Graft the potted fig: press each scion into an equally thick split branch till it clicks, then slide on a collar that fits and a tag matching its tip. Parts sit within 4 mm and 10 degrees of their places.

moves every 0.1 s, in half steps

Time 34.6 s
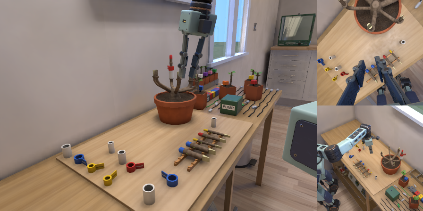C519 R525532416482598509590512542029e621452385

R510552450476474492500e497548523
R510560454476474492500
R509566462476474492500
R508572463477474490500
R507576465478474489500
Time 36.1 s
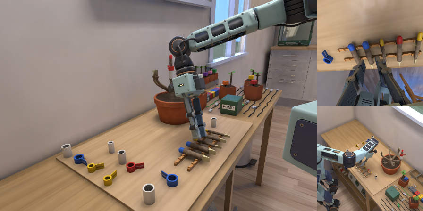C519 R531577393516590460560523577029e600486399

R498502499
R497516498
R495532494500500500493
R493538492e493526502
R495534494e497524500
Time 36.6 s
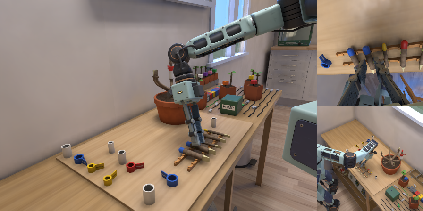C519 R530583392516590460560523576022e598489399

R496528495
R497520498
hold
hold
R500500500502500501478
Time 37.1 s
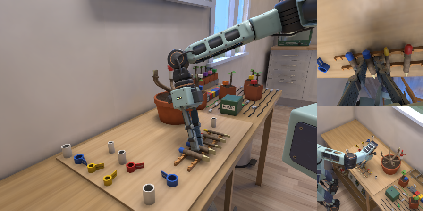C519 R530587391516590460560523577022e597492399

hold
hold
hold
hold
hold
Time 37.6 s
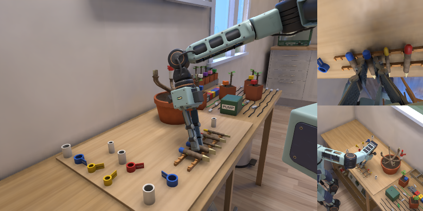C519 R530587391516591461560523577017e598491399

hold
hold
hold
hold
R496466505500504503500
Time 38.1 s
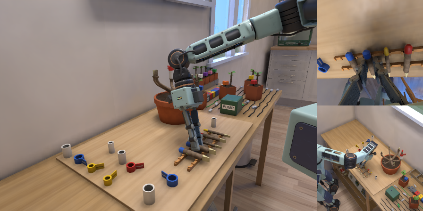C519 R530587391516591461560523577016e598491399

R493434512505508506500
R489418527511516508500e535452494
R485420536514522511500
R483422542517526513500
R482422544521528516500
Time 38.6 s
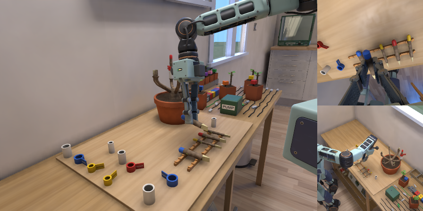C519 R526564400500596472571520567016e607478397

R482418544522528514500
R480418545520526513500e533450480
R480420545520526513500e526454479
R482420547523526513500e521450479
R482418547524526511500e515444477
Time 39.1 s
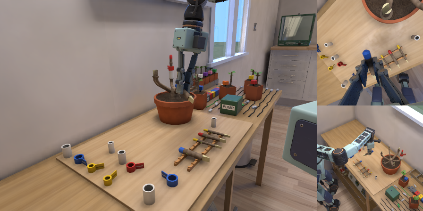C519 R521542412483598494584517552016e615464391

R480422545524526508500e507444478
R480424545524526508500e500444477
R482428547525526507500e497446478
R483436545525526507500
R482444547528526506500
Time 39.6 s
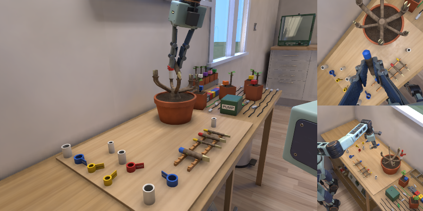C519 R516523425478595522593514533016e615449385

R482452547526526505500
R480458545526526502500
R481466548527526501500
R481474548529524502500e457470490
R484482548527524501500e456478494
